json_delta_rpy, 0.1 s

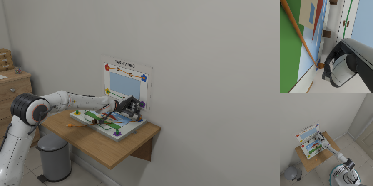R 865 -13 50, 54 -68 -50, 81 59 7, 0, tips 22 58 153, 26 76 157, 9 63 92, -15 60 82, -31 58 75. Base. Camera -66 -666 690, 75 54 -39, 60 -80 4

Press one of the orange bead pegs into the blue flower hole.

{}
